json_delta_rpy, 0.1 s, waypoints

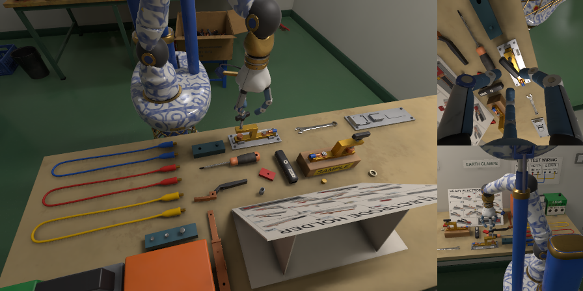R 365 264 157, 0 0 -100, -60 80 0, 37, tips 0 -26 147, 23 13 147, -23 14 146. Base. Camera 812 68 583, -61 14 -78, 22 98 1

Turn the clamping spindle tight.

{"arm": {"position": {"x": 0.1, "y": -0.1, "z": -9.7}, "rotation": {"roll": 0.0, "pitch": 0.0, "yaw": 13.2}, "thumb": {"thumb_x": 0.0, "thumb_y": 0.8, "thumb_z": -0.6}, "index": {"index_x": -0.1, "index_y": 0.0, "index_z": 0.0}, "middle": {"middle_x": -0.5, "middle_y": 0.2, "middle_z": 0.0}}, "base": {"forward": 0.4, "left": -0.4, "turn_left": 0.1}}
